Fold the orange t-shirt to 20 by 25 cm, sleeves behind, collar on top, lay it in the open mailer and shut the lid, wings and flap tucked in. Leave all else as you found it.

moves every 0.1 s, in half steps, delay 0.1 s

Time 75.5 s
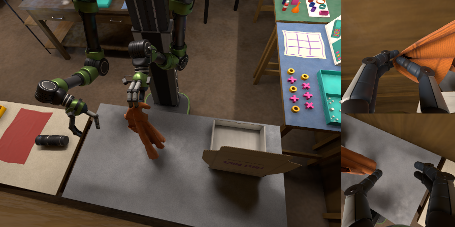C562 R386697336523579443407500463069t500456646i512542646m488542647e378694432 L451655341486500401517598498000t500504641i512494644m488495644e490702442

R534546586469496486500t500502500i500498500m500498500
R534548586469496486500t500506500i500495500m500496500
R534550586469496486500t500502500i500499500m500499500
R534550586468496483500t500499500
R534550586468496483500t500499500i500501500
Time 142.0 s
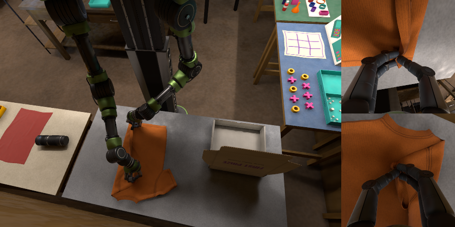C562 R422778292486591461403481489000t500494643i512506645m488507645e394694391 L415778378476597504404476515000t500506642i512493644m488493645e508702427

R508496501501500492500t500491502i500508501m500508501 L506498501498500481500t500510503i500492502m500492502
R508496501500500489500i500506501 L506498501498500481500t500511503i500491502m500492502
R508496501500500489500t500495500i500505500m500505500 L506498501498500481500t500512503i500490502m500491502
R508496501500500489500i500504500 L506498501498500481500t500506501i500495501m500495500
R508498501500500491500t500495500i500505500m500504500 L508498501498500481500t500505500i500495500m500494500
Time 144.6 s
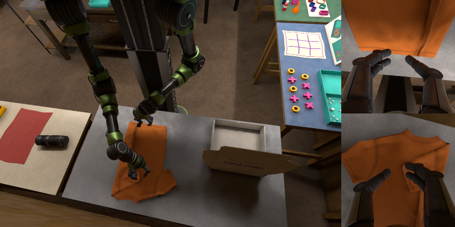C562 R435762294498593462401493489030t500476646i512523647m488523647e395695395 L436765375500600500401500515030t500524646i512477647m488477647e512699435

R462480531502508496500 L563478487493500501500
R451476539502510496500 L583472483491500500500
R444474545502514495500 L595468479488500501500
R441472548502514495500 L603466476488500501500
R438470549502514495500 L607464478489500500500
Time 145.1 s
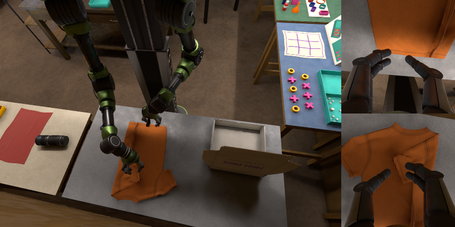C562 R426758301498593464400496496030t500476646i512523647m488523647e391699403 L451760371498600495401499515030t500524646i512477647m488477647e511697445

R438470549504514495500 L607464476489500500500
R439472552504514495500 L603464472487498499500
R453476564506514496500 L585468453487496499500
R470482581510512498500 L564470432486492498500
R486486595513510499500 L547472411483488499500
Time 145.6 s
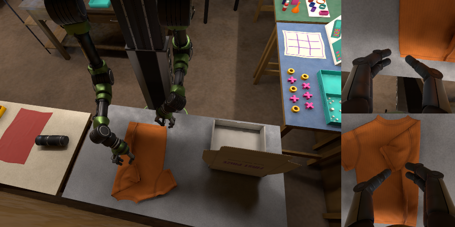C562 R415753312498594467400500506030t500476646i512523647m488523647e387702416 L471753363497599486401499514030t500524646i512477647m488477647e498694455

R494490600516508499500 L537474400483484499500
R499490605516508499500 L530476395483484499500
R498490607516508499500 L527474392483484499500
R501490608516508499500 L525476393485484500500
R507492604516508499500 L520478393485482500500
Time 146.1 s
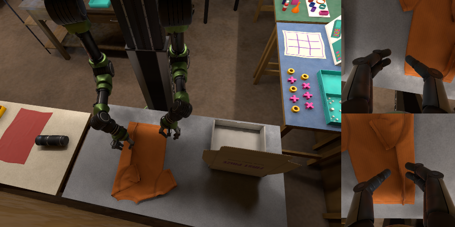C562 R414751333498597477401500512030t500476646i512523647m488523647e384703431 L478748342499597475400500504030t500524646i512477647m488477647e493699443

R530498597516506499500 L509486394487480501500
R556504589516502499500 L498496394489480500500
R574506584514500498500 L489504394494478499500
R582508581514500498500 L484506394496478500500
R583508579512500497500 L484506394496478500500
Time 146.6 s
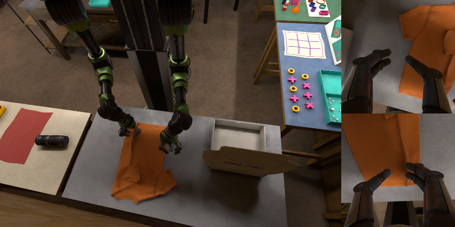C562 R423751352498599487401500515030t500476646i512523647m488523647e381703443 L479746320504595469401500489030t500524646i512477647m488477647e493703427

R583510577512500497500 L484508396496478500500
R588518568512500499500 L488518406496480498500
R593526556511500500500i500501500 L489528418498480495500t500501500i500499500m500499500
R599536543508500501500 L493538429499482493500
R601542533508500501500 L497544435499484493500
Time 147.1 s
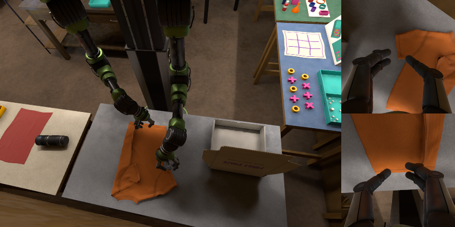C562 R441755366498600496401499515031t500476646i512523647m488523647e377702443 L476750300510594468403502475031t500525646i512477647m488477647e493703409

R596542526507500503500 L500544443501486494500
R584538523t500499500m500501500 L498542451501486494500
R568528520504500502500 L499532462501488494500
R550520516504500500500 L499524473500492496500
R531512510503500499500 L499512484
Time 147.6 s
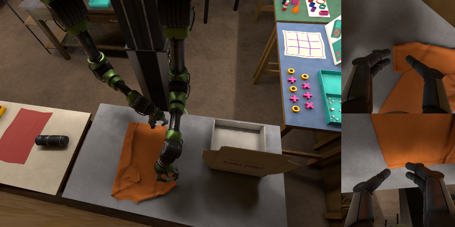C562 R459763370495600500401495515032t500475646i512524647m488524647e382703434 L476759289517594470407506465032t500525646i512476647m488476647e492702398

hold
hold
hold
hold
R499504502 L499506502500498500500
R499512502t500501500i500499500m500499500 L499516502
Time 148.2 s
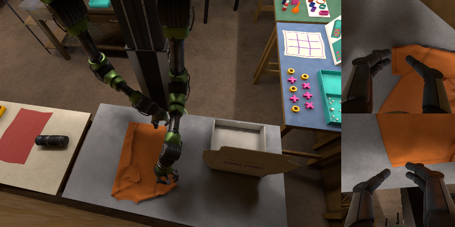C562 R462764371496600501401496515032t500475646i512524647m488524647e384703432 L476760287518594470407507464032t500525646i512476647m488476647e491701396

R501524503 L500528500500496500500
R502532501t500502500 L500538500
R504542502t500501500 L500550500500496500500
R504548502t500501500i500499500m500499500 L500558500500496500500
R503548503 L500558500500494500500
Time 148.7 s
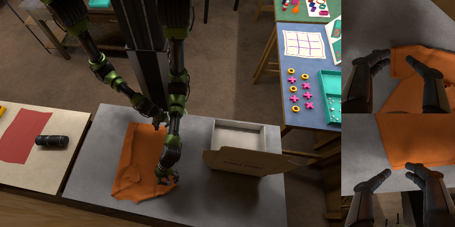C562 R462770371496600501401496515030t500476646i512523647m488523647e384703431 L476768287519594471408507462032t500525646i512476647m488476647e491701395

R503544503 L502552501
R501534503 L502542501
R501526503 L500532500498498499500
R501522503 L500524500
R499520502 L499522502
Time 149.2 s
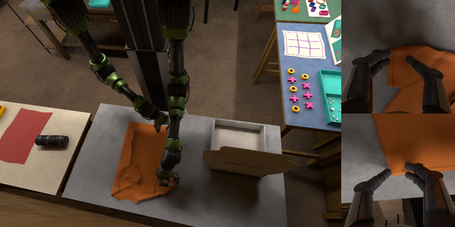C562 R463778371496600501401496515029t500477646i512522647m488522647e385703430 L476777286520594472409507459032t500525646i512476647m488476647e491700392

R499520502 L499520502
R499518502 L499518502
R499514502 L499512502
hold
hold
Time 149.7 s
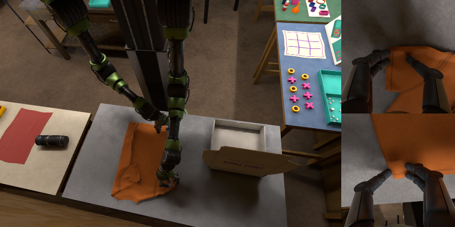C562 R463781371496600501401496515028t500478645i512522647m488522647e386703430 L476780286520594471409507459032t500525645i512476647m488476646e491700391

Rt500499500
hold
Rt500502500i500498500m500498500 Lt500498500i500502500m500502500
Rt500506499i500495499m500495499 Lt500493498i500506499m500505499
Rt500511497i500491498m500491498 Lt500488496i500509497m500509498
Rt500511496i500491497m500491497 Lt500489496i500509497m500510498
Rt500510496i500491497m500491497 Lt500489496i500509497m500511497
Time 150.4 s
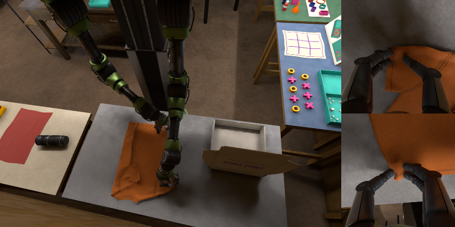C562 R463781371496600501401496515015t500485643i512517645m488517645e386703430 L476781286520594471409507459018t500516643i512483645m488480645e490700390

Rt500505499i500495499m500495499 Lt500494499i500506499m500507499
Rt500500501i500499501m500499501 Lt500499501i500502501m500503501
Rt500499501i500500501m500500501 Lt500500501i500501501m500502501
Rt500499501i500500501m500500501 Lt500502502i500500501m500500502
Rt500501500i500498500m500498500 Lt500500501i500501500m500501501
hold
Rt500506498i500495499m500495499 Lt500495498i500504499m500504499
